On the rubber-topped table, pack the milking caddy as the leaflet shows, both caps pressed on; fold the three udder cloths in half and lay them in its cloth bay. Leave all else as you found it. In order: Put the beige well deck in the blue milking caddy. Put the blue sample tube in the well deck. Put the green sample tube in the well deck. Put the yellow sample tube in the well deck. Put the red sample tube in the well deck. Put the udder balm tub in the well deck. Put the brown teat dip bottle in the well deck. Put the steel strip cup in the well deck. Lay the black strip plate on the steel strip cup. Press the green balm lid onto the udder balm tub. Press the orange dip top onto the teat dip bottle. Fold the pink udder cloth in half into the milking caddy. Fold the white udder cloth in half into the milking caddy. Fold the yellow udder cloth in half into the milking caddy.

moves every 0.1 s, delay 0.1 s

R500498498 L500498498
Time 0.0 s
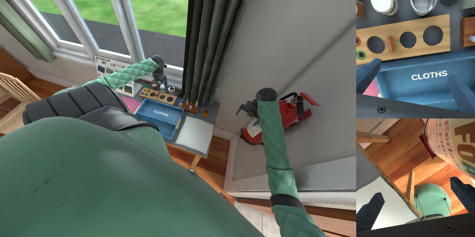C558 R609669355500600500573500432110e614660237 L464677440500600500573500432110e369617356 E543558

E510494
R500499499 E535479
R500499499 E568458
E599440
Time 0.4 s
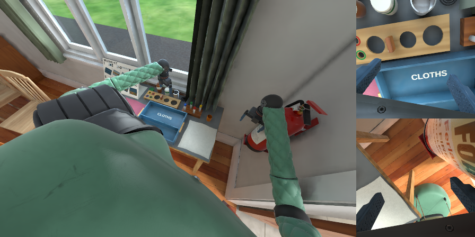C554 R623670340500600500564500424110e614661222 L489678442500600500564500424110e384618370 E550553

E618428
E620427
L499498499 E604437
E572457
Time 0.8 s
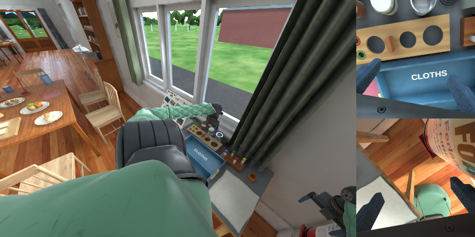C536 R658675265500600500520500402110e594666166 L589683418500600500520500402110e462623405 E578536

hold
hold
hold
hold
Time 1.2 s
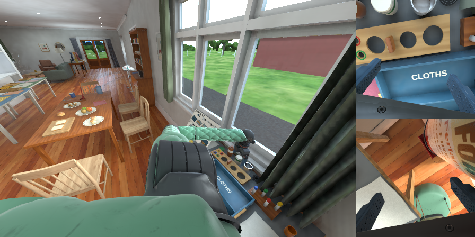C532 R661676243500600500507500400110e584667153 L613684404500600500507500400110e486624408 E586532

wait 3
E492502
E473508
E444517
E412526
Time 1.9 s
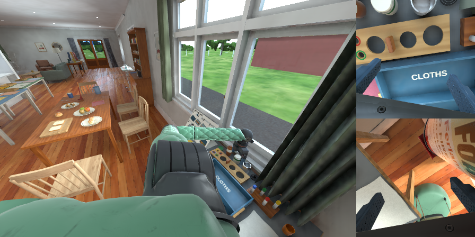C533 R660676252500600500513500401110e588667158 L603684410500600500513500401110e476624407 E583533

E384535
E361542
E346546
E341548
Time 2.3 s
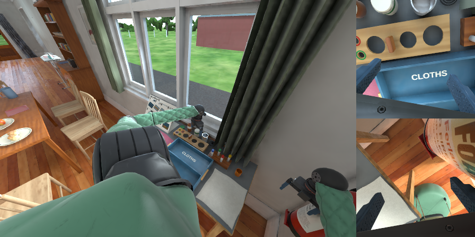C542 R630673329500600500559500419110e613664212 L503681440500600500559500419110e394621375 E554541

E345547
E357543
E377537
E405528
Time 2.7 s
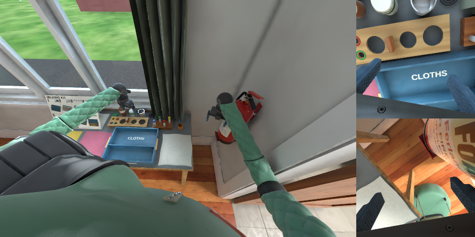C553 R544670391500600500596500472110e601661288 L376678401500600500596500472110e329618283 E516553

E438518
hold
hold
hold
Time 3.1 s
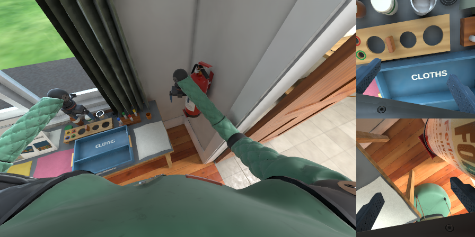C557 R499669398500600500600500499110e583660315 L335677362500600500600500499110e322617236 E500557

hold
hold
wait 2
B500501501
B500505503
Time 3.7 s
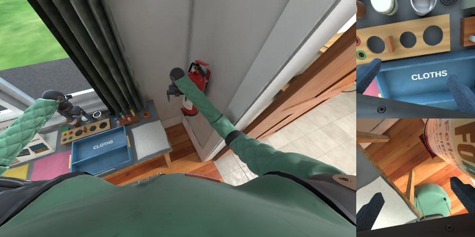C558 R499669398500600500600500500110e582660315 L334677362500600500600500500110e322617235 E500557

B499511506
B498516508
B498521511
B498525514
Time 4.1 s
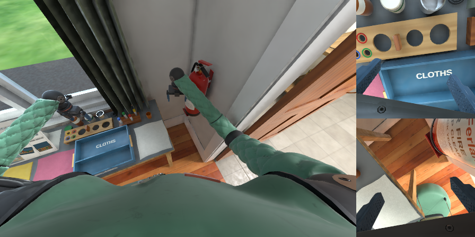C558 R498669398500600500600500500110e581660315 L333677361500600500600500500110e321617235 E500557

B497529517
B496533519
B496538522
B496540523
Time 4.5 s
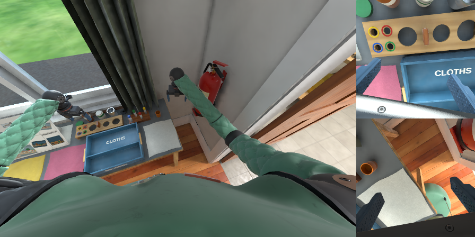C558 R498669398500600500600500500110e579660316 L334677361500600500600500500110e319617233 E500557

B495544525
B495547526
B495547526
B495548527
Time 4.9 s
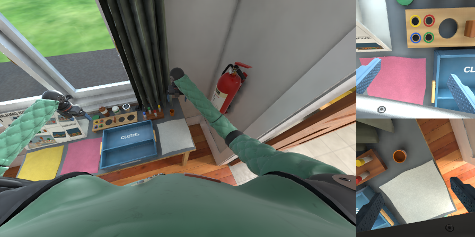C558 R498669398500600500600500500110e578660316 L334677361500600500600500500110e319617233 E500557

B495548527
B494549528
B495547526
B495546526
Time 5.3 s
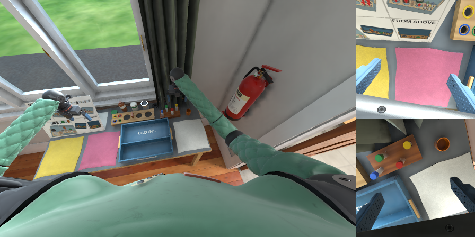C558 R499669398500600500600500500110e580660316 L335677361500600500600500500110e320617233 E500557

B495544525
B495541524
B496538522
B497535519
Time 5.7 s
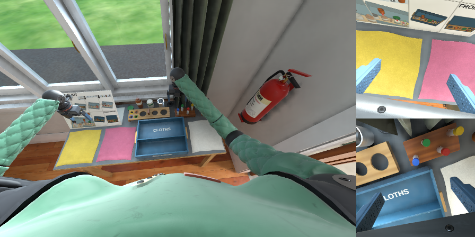C558 R499669398500600500600500500110e581660316 L335677361500600500600500500110e321617234 E500557

B497532518
B497526515
B498521512
B498517509
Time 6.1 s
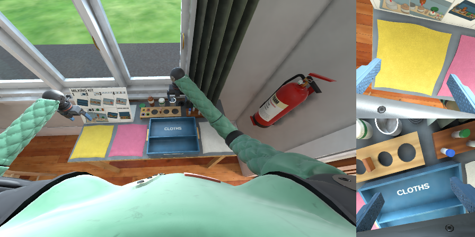C558 R500669398500600500600500500110e584660315 L335677362500600500600500500110e323617235 E500557

B499511506
B500506504
hold
hold
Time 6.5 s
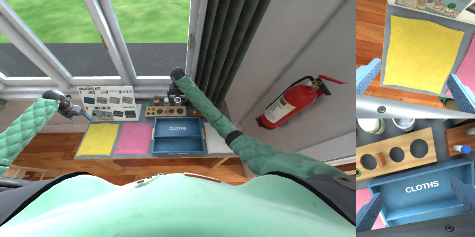C557 R500669398500600500600500500110e584660315 L335677362500600500600500500110e323617236 E500557

hold
hold
hold
R494505501500500500493e500493509
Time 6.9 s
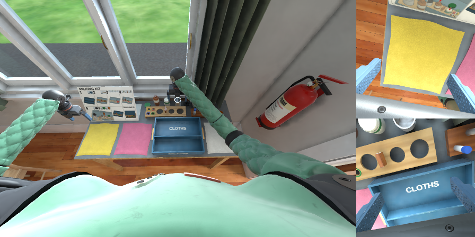C558 R499669398500600500600500500110e582660315 L334677361500600500600500500110e322617235 E500557

R489512504500500500477e504487516 L501498499
R482520508e506481524
R476526510500499501478e502477528
R471531511e488484522
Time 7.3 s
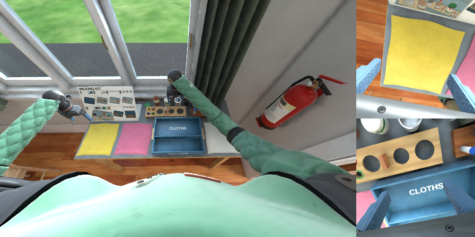C558 R491678402501600499600499500069e586653324 L335677362500600500600500500110e322617235 E500557

R469533512501500501486
R469534511
R473532510501499500493
R479532507
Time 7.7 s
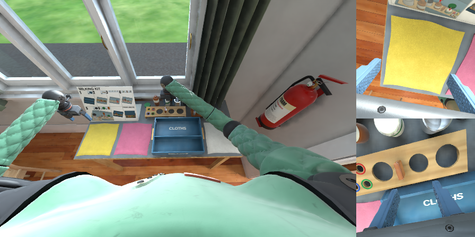C558 R478693407501600500600499501048e575652327 L335677361500600500600500500110e322617235 E500557

R486531505
R492529503
R495526501500500501500
R498524499
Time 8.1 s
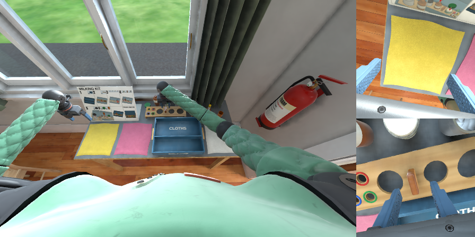C558 R474705409501600500600499501048e569654325 L335677361500600500600500500110e323617235 E500557

R500522499501500501497
R501518499501500500497
R501513499
R501506499
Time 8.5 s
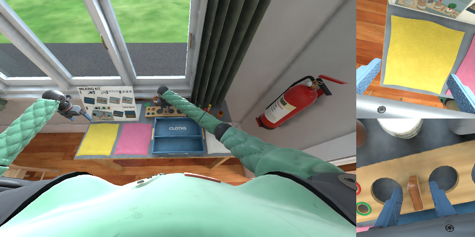C558 R473715409500600500600500501045e568655324 L335677361500600500600500500110e322617235 E500557

hold
hold
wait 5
R500497499
hold
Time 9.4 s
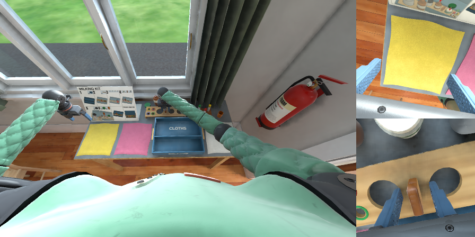C558 R473715409500600500600500501045e568655323 L335677361500600500600500500110e322617235 E500557

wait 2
R501498499500500500460
R501498499500500500460e496496505
R501498499500500500460
hold
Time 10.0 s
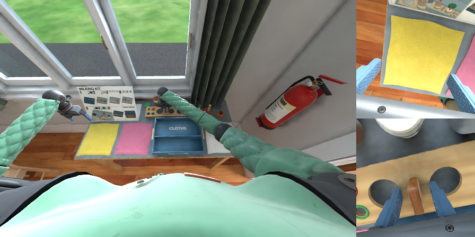C558 R473715409500600500600500501045e568655324 L335677361500600500600500500110e322617235 E500557

R501499499
R501499499500500501460
R501498499500500501478
R501498499500500500500
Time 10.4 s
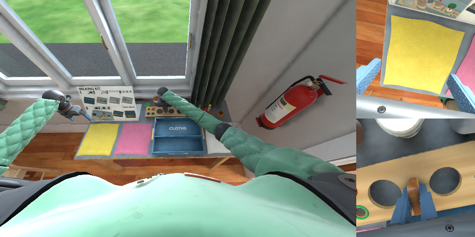C558 R473715409500600500600500501013e568655324 L335677361500600500600500500110e322617235 E500557

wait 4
R501490499
R501480499
R501473499
R501469498
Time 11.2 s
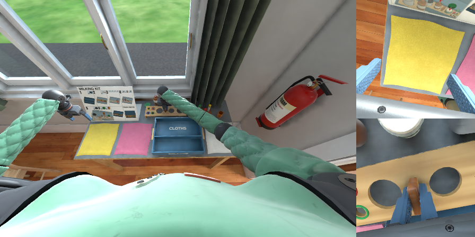C558 R473710409500600500600500501013e569654325 L335677361500600500600500500110e322617235 E500557

R502467495500498500500
R504468490500496500500
R508475477500491500500
R512483466500486500500e523501496
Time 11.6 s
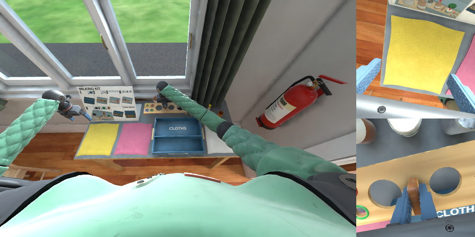C558 R475696404500600501600500508013e574653325 L335677361500600500600500500110e323617235 E500557

R515492463499483500500e526501494
R514495465499482500500e522501494
R511498470499482500500e517499496
R509499475500482500500
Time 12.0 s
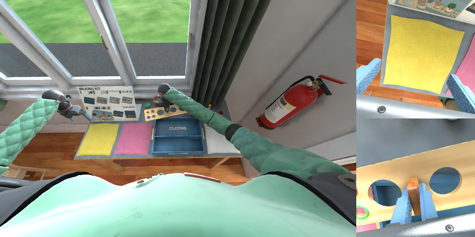C558 R479694391500600500595500531013e586654322 L335676362500600500600500500110e322617235 E500557

R508500479500482500500
R507500481499482500500
R507499482499482500500
R506498483500482500500
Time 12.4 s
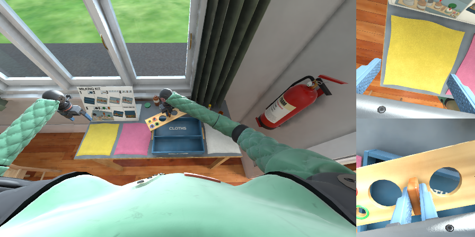C558 R482695382500600500583500556013e593653321 L335677362500600500600500500110e322617235 E500557

R507499484500481500500
R506499485500482500500
R506500485500482500500
R506500485500482500500
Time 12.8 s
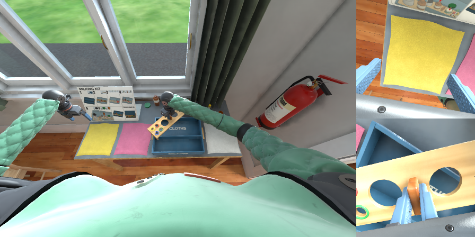C558 R485695375500600500562499579013e599650322 L335677362500600500600500500110e322617235 E500557

R505499486500482500500
R505499487500482500500
R506499487500481500500
R505499486499481501500
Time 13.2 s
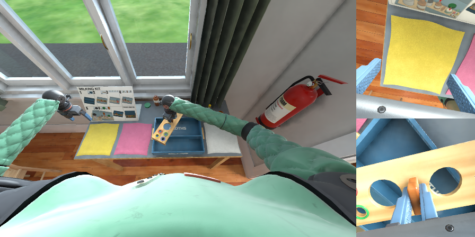C558 R487695370500600501541499591013e604647323 L335677362500600500600500500110e322617235 E500557

R505499487499482500500
R506500487500482500500
R505499487500482500500
R505499487500482500500
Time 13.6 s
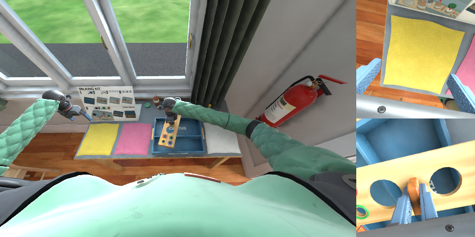C558 R488696365500600500513500599013e609644324 L335677362500600500600500500110e322617235 E500557

R505500487500482500500
R505500487500482500500
R505499487500482500500e505490507
R506499487500482500500e505490507
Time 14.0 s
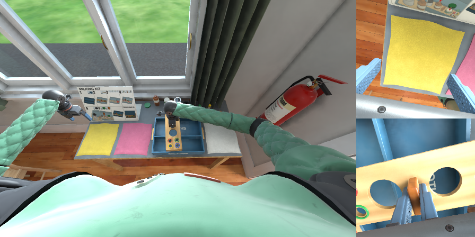C558 R490696359500600500485500599013e612640326 L334677362500600500600500500110e322617235 E500557

R506499487500483500500e505492506
R505500487499483500500
R505499487499482500500
R505499487500481500500
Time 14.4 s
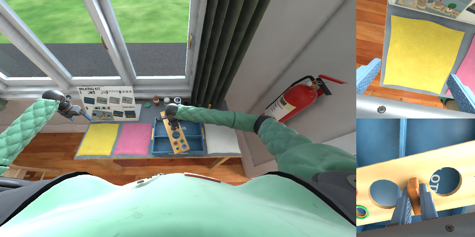C557 R492697354500600500460500591013e616637327 L334677362500600500600500500110e322617235 E500557

R505500487500482500500
R505499487500483501500
R505499486500482501500
R505499487500481500500
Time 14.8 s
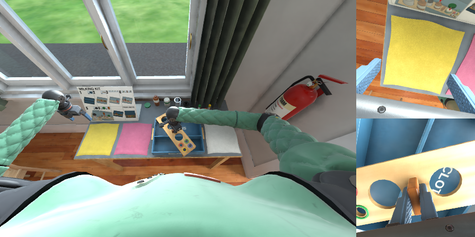C558 R494697349500600500436500577013e619633329 L334677362500600500600500500110e322617235 E500557

R505500487500481500500
R505500487500482500500
R506500487500482500500
R506499487500482500500
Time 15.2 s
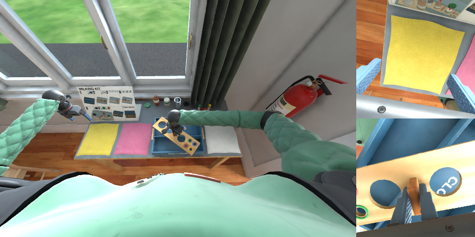C557 R496698343500600500415500553013e621630330 L334677362500600500600500500110e322617235 E500557

R505499486500482500500
R505499487500482500500
R505500487500482500500
R505500487499482500500
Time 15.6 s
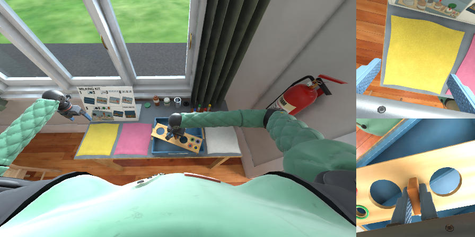C557 R498698338500600500405500531013e623627332 L334677362500600500600500500110e322617235 E500557

R505499487500482500500
R505499488500483500500
R505500490500487500500
R504499493500491500500
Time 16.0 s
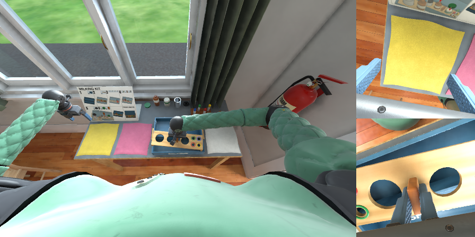C557 R499699333500600500400500505013e624624333 L334677362500600500600500500110e322617235 E500557

R502498496
hold
R501499499500500500500
hold
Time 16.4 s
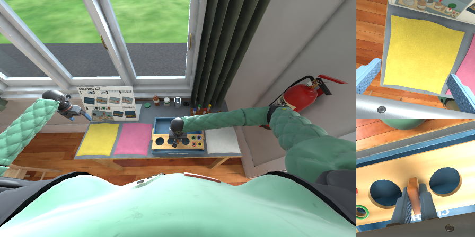C557 R500699332500600500400500499013e624623334 L334677362500600500600500500110e322617235 E500557

R501499499
R501500498500499500500
R502502497
R502504498
R501504498
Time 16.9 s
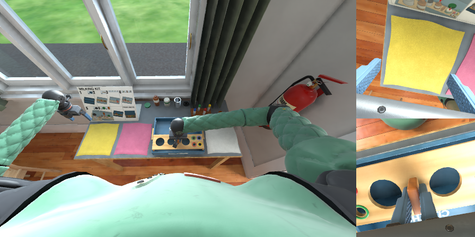C557 R500701331500600500400500498013e624624333 L334677362500600500600500500110e322617236 E500557

R500504499
R501504499
R501504499
R501504499
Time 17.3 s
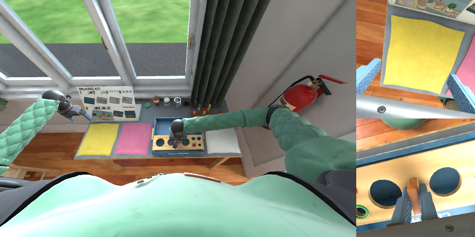C557 R500703331500600500400500498013e624625333 L334677362500600500600500500110e322617235 E500557

R501504499
R501504499
R501504499
R501504499
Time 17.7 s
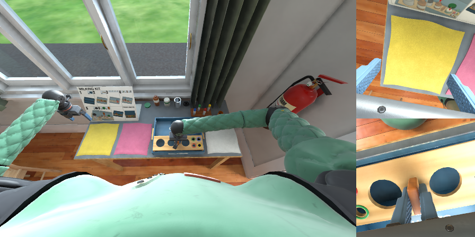C557 R500705331500600500400500498013e624625332 L334677362500600500600500500110e322617236 E500557

R501504499
R501504499
R501504499
R501503499
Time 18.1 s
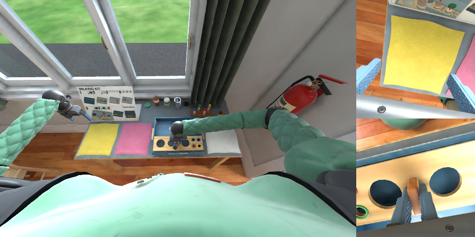C557 R500708331500600500400500498013e623626332 L334677362500600500600500500110e322617236 E500557

R501503499
R501504499
R501505499
R501504499
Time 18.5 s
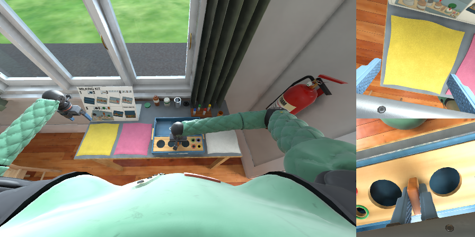C557 R500710331500600500400500498013e623627331 L334677362500600500600500500110e322617236 E500557

R500504499
R500504499
R501504499
R501504499
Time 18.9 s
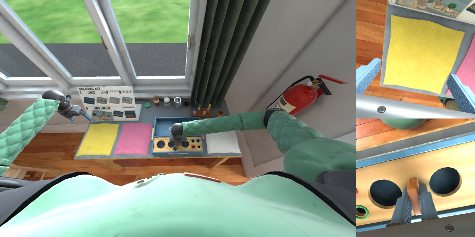C557 R500713331500600500400500498013e623628331 L334677362500600500600500500110e322617236 E500557

R501504499
R501498499
hold
hold
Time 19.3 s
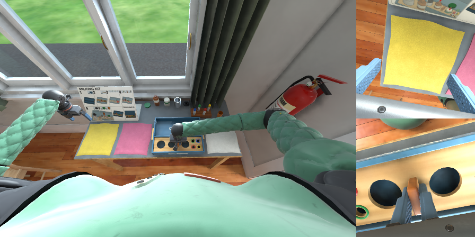C557 R500713331500600500400500498013e623628331 L334677362500600500600500500110e322617236 E500557

R500499499
hold
hold
R501499499500500500522
hold
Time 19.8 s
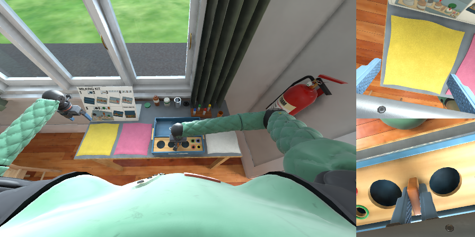C557 R500713331500600500400500498013e623628331 L334677362500600500600500500110e322617236 E500557

R500500499
hold
R501499499
hold
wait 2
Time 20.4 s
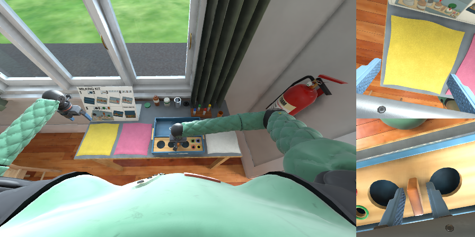C557 R500713331500600500400500498035e622628331 L334677362500600500600500500110e322617236 E500557

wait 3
R501500499
hold
hold
R501497499
R501490499
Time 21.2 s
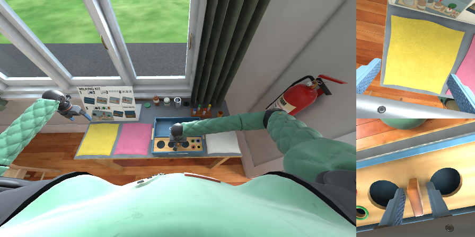C557 R500713331500600500400500498035e623628331 L334677362500600500600500500110e322617236 E500557

R501482500
R502473500
R502468501500502500500
R504469505500508500500
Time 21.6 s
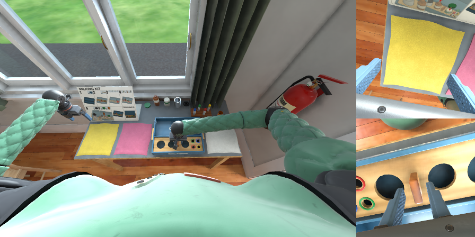C557 R500703332500600500400500499035e624625333 L334677362500600500600500500110e322617236 E500557

R507476509499514500500
R508484512498517500500
R508491513498518500500
R508495513499519500500
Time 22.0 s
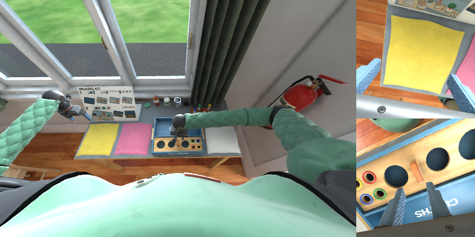C557 R503695337500600497404500527035e628623331 L334677362500600500600500500110e322617236 E500557

R507497512499518501500
R507498512499517501500
R508498513499518501500
R508499512499518501500
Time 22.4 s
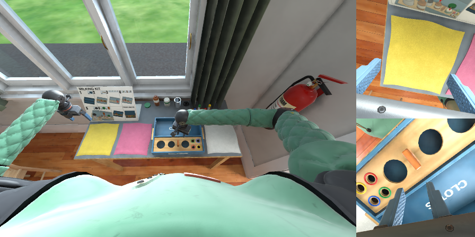C557 R506695342498600496412500548035e631625327 L334677362500600500600500500110e322617235 E500557

R508498513499518501500
R507498512499517501500
R507498513499518501500
R507498513499518501500
